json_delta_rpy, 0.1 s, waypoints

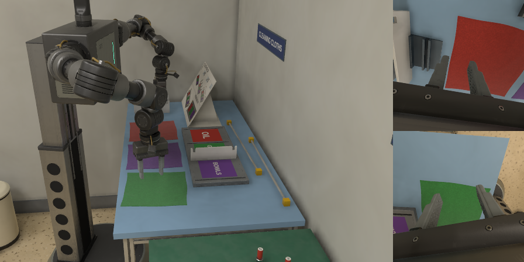R 391 -370 974, -1 0 -100, -86 -51 1, 60. L 253 477 936, 0 0 -100, 23 -97 0, 33. Base. Camera 680 -1509 1662, -11 91 -41, 99 12 1

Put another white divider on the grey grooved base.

{"right": {"position": {"x": 0.1, "y": -0.5, "z": -0.2}, "rotation": {"roll": 0.4, "pitch": -0.3, "yaw": 0.3}}, "left": {"position": {"x": -20.9, "y": 26.5, "z": 1.2}, "rotation": {"roll": 0.4, "pitch": -0.4, "yaw": 0.5}}, "base": {"forward": 0.5, "left": 0.0, "turn_left": 0.0}}
